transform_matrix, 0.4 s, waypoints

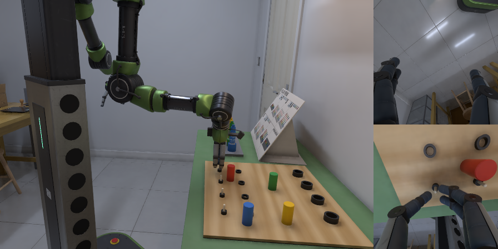R 282 -435 44, 0 0 -100, -79 -61 0, 13, tips 0 -16 146, 12 14 147, -12 14 146. L 442 593 98, 0 0 -100, -100 0 0, 126, tips 0 75 145, 12 -74 147, -12 -74 147. Base. Camera -451 -983 433, 69 68 -26, 70 -71 2
right matrix: 0.609 -0.793 -0.001 0.282 -0.793 -0.609 0.001 -0.435 -0.001 0.000 -1.000 0.044; gripper: 0.013; thumb: 0.000 -0.016 0.146; index: 0.012 0.014 0.147; middle: -0.012 0.014 0.146
left matrix: 0.000 -1.000 -0.002 0.442 -1.000 0.000 -0.001 0.593 0.001 0.002 -1.000 0.098; gripper: 0.126; thumb: 0.000 0.075 0.145; index: 0.012 -0.074 0.147; middle: -0.012 -0.074 0.147
base: 0.000 0.000 0.000

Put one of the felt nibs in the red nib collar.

right matrix: 0.609 -0.793 0.000 0.282 -0.793 -0.609 -0.001 -0.435 0.001 0.000 -1.000 0.037; gripper: 0.000; thumb: 0.000 -0.006 0.142; index: 0.012 0.006 0.143; middle: -0.012 0.008 0.144
left matrix: 0.000 -1.000 -0.001 0.442 -1.000 0.000 -0.001 0.594 0.001 0.001 -1.000 0.098
